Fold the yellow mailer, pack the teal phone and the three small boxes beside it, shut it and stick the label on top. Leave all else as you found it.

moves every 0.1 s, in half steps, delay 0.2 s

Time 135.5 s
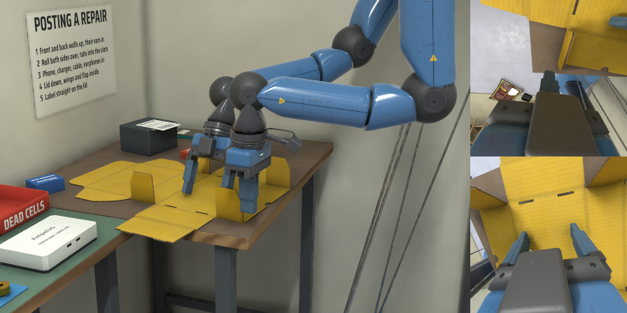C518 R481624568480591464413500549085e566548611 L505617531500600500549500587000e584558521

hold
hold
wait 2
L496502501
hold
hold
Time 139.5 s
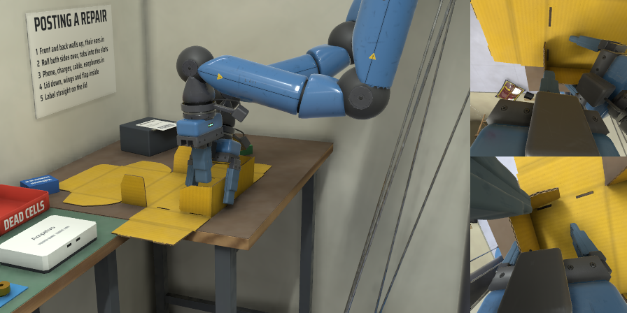C518 R484623559485591461413507549085e563545607 L481605547503600498557500582000e554558527

L460492519502560501537
L455498522502562501540
L449504524502562501540
L445506527502560501539
L445508527502560501500
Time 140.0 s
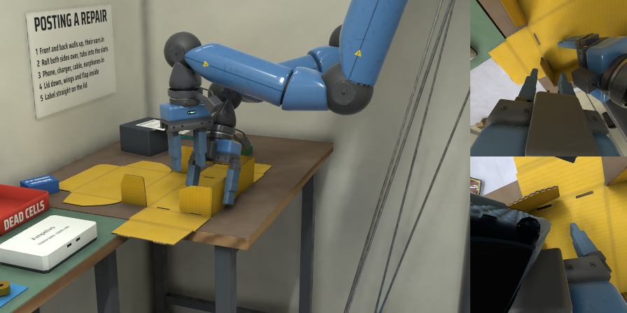C518 R484623559485591462413506549084e563546607 L470601552501600499594499534065e544555531

L443512528502560501500
L442514530502560501500
L442512530502562501500
L441512528502562501500
L445512527502556501500
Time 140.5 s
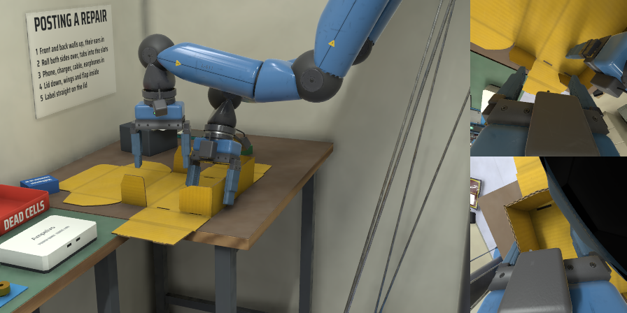C518 R484623559485591462413506549084e564546607 L455603560500600500597500476090e530549536

L466508516500534500500
hold
hold
L496504499
hold
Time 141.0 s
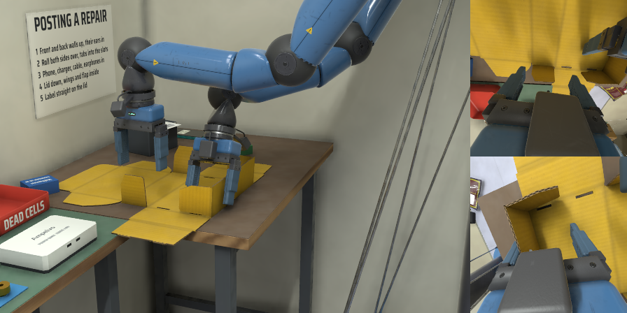C518 R484623559485591462413506549084e564546607 L448604564500600500587500451090e523545539

L492504498
L478506483502492501500
L468512469502484501500
L476532476500486500500
L488552492
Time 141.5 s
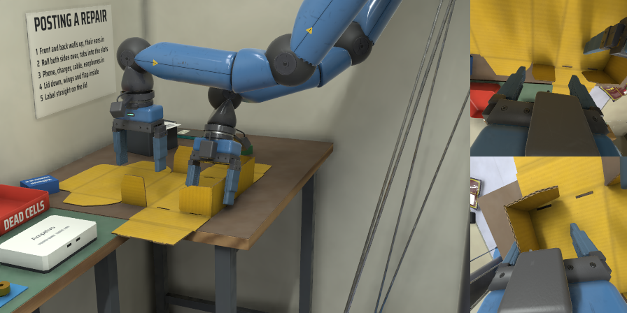C518 R484623559484591462413506549084e564546607 L446605561499600500589501455090e521544537

L496562499
L500556500
L510530495
L518500489
L523482486
